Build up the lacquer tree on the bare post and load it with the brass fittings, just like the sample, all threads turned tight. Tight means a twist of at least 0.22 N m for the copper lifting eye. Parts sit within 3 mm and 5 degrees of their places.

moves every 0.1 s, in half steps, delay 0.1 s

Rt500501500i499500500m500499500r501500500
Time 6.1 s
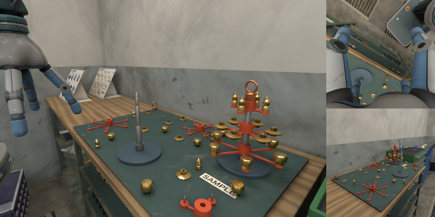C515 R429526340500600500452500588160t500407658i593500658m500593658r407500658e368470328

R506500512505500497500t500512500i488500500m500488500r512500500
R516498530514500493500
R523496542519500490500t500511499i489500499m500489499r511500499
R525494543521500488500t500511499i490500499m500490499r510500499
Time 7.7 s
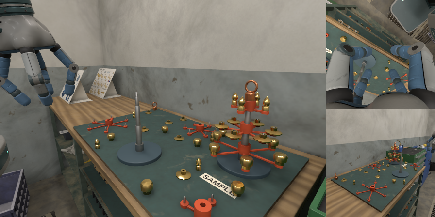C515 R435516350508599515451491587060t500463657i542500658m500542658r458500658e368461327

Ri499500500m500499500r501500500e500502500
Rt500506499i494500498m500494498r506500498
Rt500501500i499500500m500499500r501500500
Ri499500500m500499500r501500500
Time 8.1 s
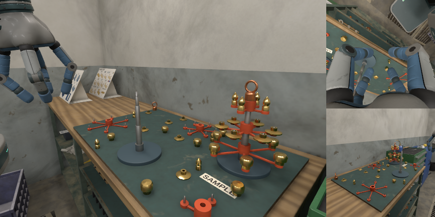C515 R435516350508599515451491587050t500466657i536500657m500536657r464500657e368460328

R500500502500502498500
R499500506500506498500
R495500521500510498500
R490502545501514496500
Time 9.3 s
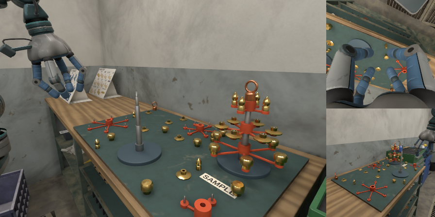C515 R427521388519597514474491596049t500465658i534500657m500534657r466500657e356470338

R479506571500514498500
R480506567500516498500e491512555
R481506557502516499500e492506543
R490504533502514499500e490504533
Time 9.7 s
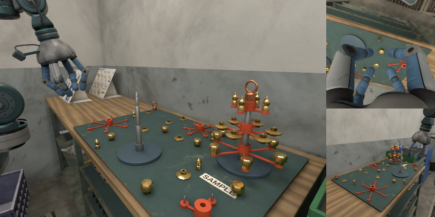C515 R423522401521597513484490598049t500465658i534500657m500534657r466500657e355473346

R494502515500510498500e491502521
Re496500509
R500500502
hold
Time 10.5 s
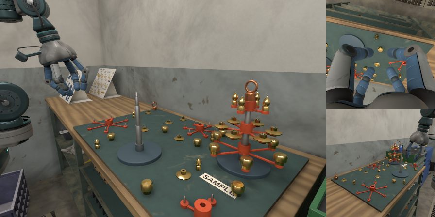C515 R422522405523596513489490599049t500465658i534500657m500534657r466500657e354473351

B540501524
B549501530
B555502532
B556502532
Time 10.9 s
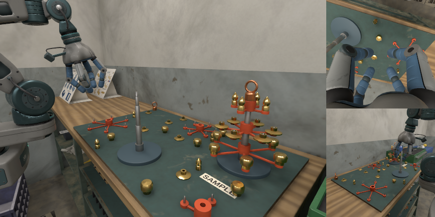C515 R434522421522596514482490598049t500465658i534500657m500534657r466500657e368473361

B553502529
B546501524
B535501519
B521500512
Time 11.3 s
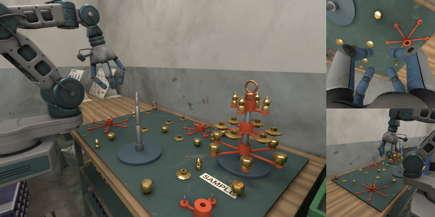C515 R448523444520597516473490596049t500465658i534500657m500534657r466500657e390473380

hold
hold
hold
hold
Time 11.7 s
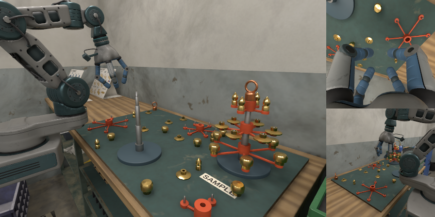C515 R449522445520597516472490595049t500465658i534500657m500534657r466500657e391473381

hold
Re514498493
Re531498482
Re544496477
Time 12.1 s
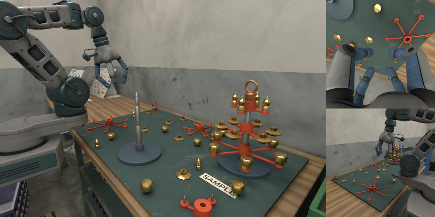C515 R449522445520597516472490595049t500465658i534500657m500534657r466500657e394473379

Re549494476
Re550492479
Re550492481
Re549492483
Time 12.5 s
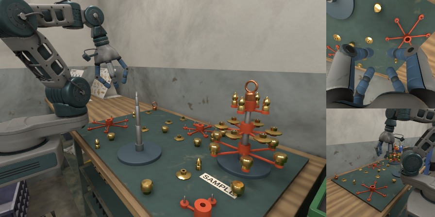C515 R449522445520597516472490595049t500465658i534500657m500534657r466500657e405471374

Re547490484
Re544488486
Re540488485
Re534486487
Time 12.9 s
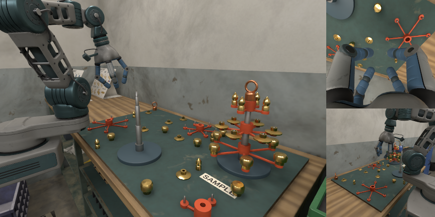C515 R449522445521597516472490595049t500465658i534500657m500534657r466500657e414469371

Re525486487
Re519486488
Re515486489
Re511484488
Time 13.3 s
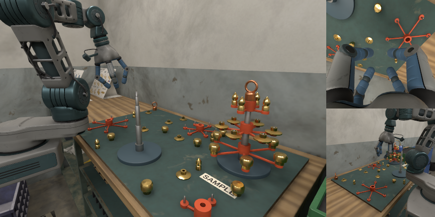C515 R449522445521597516472490596049t500465658i534500657m500534657r466500657e418467369

hold
Re502486492
hold
R499490498
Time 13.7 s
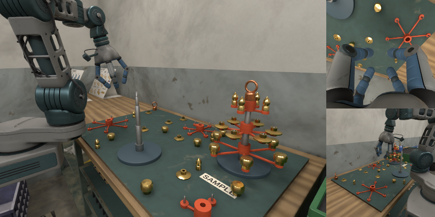C515 R449522446521597516472490596049t500465658i534500657m500534657r466500657e420464368

R498476500
R498464501500498500500e504488511
R498456500499496498500e502484525
R493458496497496495500
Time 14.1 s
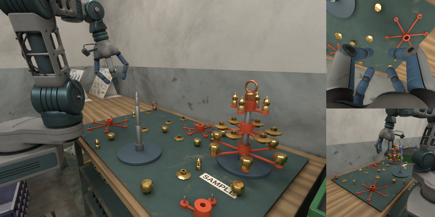C515 R449516445521596516471490595049t500465658i534500657m500534657r466500657e421462369

R488466499497494495500
R482478500496490493500
R476490497493486488500e480498532
R466510496489482485500e473500518
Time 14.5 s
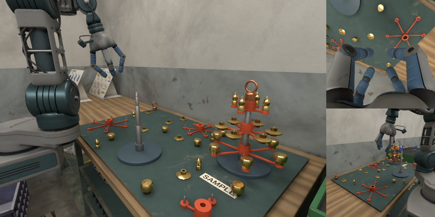C515 R445510445525596515463495593049t500465658i534500657m500534657r466500657e419460377

R455528498486478482500e482502508
R458544513484474480500e491502510
R464556531485472478500
R474564549484474480500
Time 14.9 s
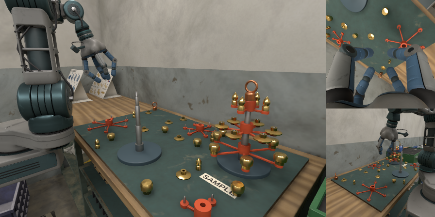C515 R437518447537592511447511584049t500465658i534500657m500534657r466500657e416460380

R486570569486476482500e501504566
R496574581487478485500e505502577
R499576584489482487500e494506581
R494578569491484488500
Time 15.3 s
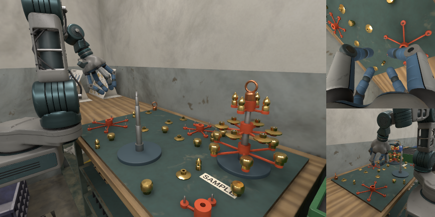C515 R435532461546588508438526574049t500465658i534500657m500534657r466500657e416461392

R490582553493484488500
R490570533496488491500
R491552512497492493500
R488540497499494496500
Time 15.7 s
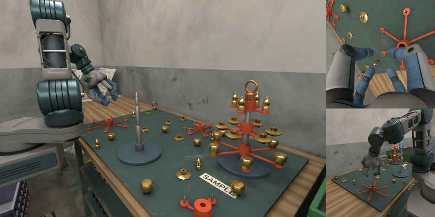C515 R433549471553584508434536566049t500465658i534500657m500534657r466500657e410465408

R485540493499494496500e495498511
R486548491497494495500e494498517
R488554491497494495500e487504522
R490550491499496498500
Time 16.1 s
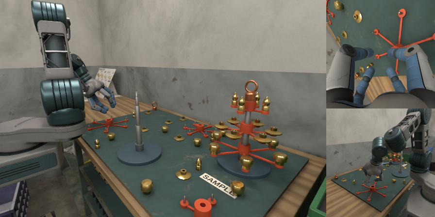C515 R430557469556583508433539563049t500465658i534500657m500534657r466500657e409465410

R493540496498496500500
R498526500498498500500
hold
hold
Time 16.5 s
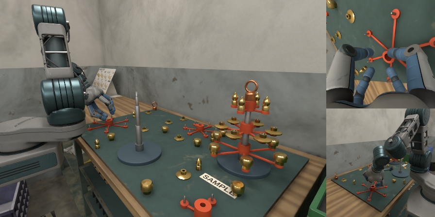C515 R429565468557582508432541561049t500465658i534500657m500534657r466500657e406466414

hold
hold
R514492491502500500500
R529486480
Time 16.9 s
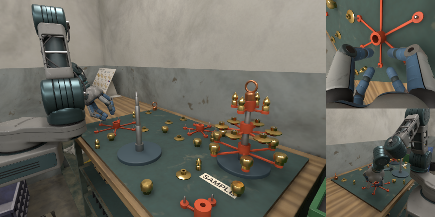C515 R429565468557582509432541561049t500465658i534500657m500534657r466500657e406466414

R535492473500502500500
R531504474
R520508484
hold
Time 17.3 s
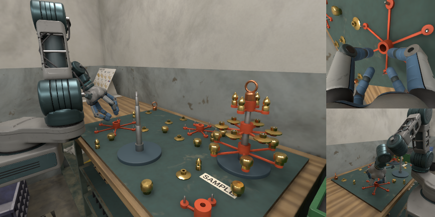C515 R436564463557582508432541562049t500465658i534500657m500534657r466500657e410465409

hold
hold
R508494494
R517490488
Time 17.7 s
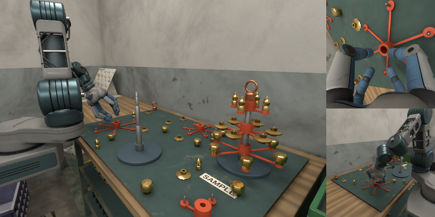C515 R437564462557582508432540561049t500465658i534500657m500534657r466500657e410464408

R522496483500502500500
R520506484
R512506493
R505502497
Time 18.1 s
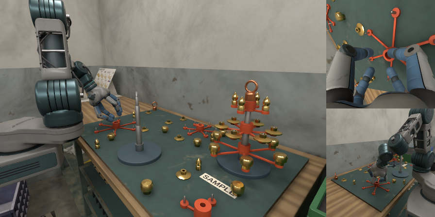C515 R441564459557582508433540562049t500465658i534500657m500534657r466500657e412464405

R500500498
hold
R500502500
R500508500
R500518500
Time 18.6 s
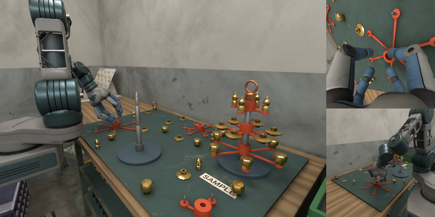C515 R441564459557582508433540562049t500465658i534500657m500534657r466500657e412464405

R500530500
R498540500t500505500i495500500m500495500r505500500
R498538500
R500532500t500505500i495500500m500495500r505500500
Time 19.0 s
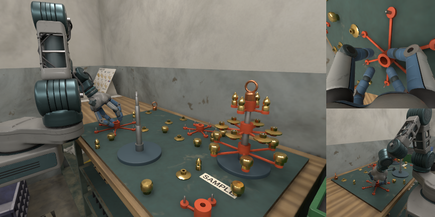C515 R441572459557582508433541562043t500469658i531500658m500531658r469500658e410466410

R500522498t500505500i498500500m500495500r505500500
R500514500t500505500i501500500m500498500r505500500
Rt500505500i502500500m500501500r505500500
Rt500501500r505500500
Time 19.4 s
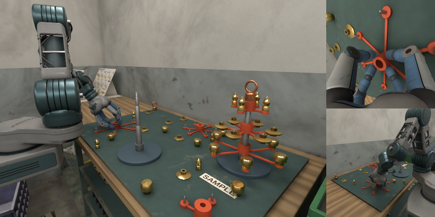C515 R441574459557582508433540562035t500474658i528500656m500528657r475500658e409467412

Rt500502499i500500501m500499500r501500499
Rt500510495i487500495m500486495r514500493
Rt500519490i475500488m500474487r526500485
Rt500524487i467500482m500466481r534500479
hold
Ri469500483m500468482
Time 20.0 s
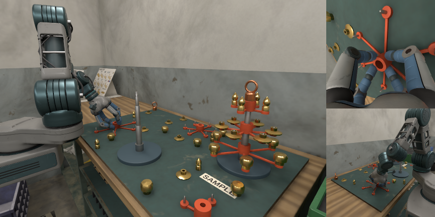C515 R441575459556582508432540562031t500476657i526500655m500526656r477500657e409467412

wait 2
R502490499498498500500
R505472497498494501500
R515444487500486502500
R528426476499478504500t500517492i476500488m500475488r525500486
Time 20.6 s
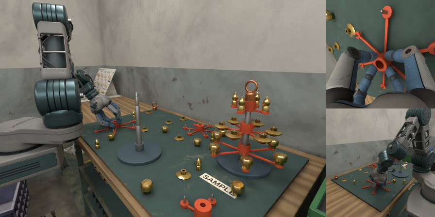C515 R441572459555583509431540560030t500476656i526500656m500526656r477500656e411466409

R547424457499476506500t500516493i477500489r525500487
R564430445499476504500t500518491i473500486m500472486r528500484
R569434440500476502500t500521490i470500484m500469483r531500482
R568432438500478502500t500522489i469500482m500468481r532500480e490502373
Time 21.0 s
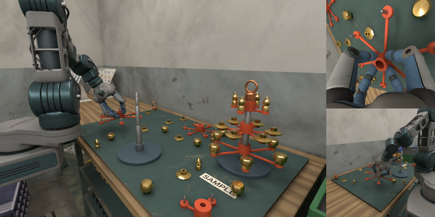C515 R452555449549585518419537545030t500476656i526500656m500526656r477500656e420460377

R561428440500482502500
R555422439502484500500t500521489
R550418442500486500500
R546416443500488502500
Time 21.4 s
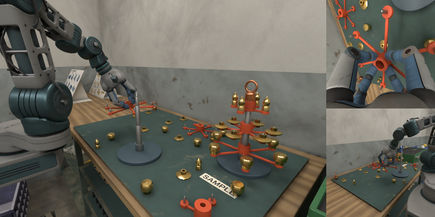C515 R465540437545586525413536534030t500477656i526500656m500526656r477500656e413462355

R541418440500490502500
R538420433498492500500
R534426424498492500500
R528436414500492502500
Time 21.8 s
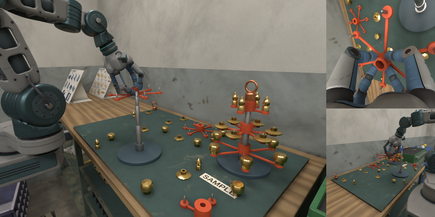C515 R473524425542586528410535527030t500477656i526500656m500526656r477500656e405463349

R522446406498494501500
R516456403498494500500
R512476412498494501500
R509494426498492501500
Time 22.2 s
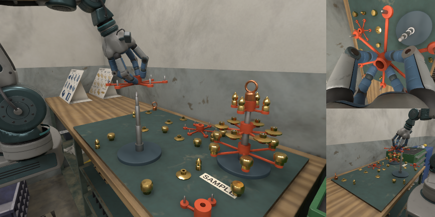C515 R478512405540587529409535522030t500477656i526500656m500526656r477500656e391463348

R506512454500490502500
R503522476501490502500
R500516492500494500500
hold
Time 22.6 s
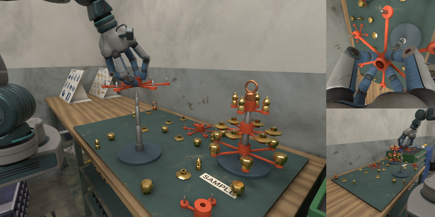C515 R479514394536588531407533515030t500477656i526500656m500526656r477500656e389462350

R500500502500500500500t500521490i469501482m501467480r532501480
hold
R500498500
hold
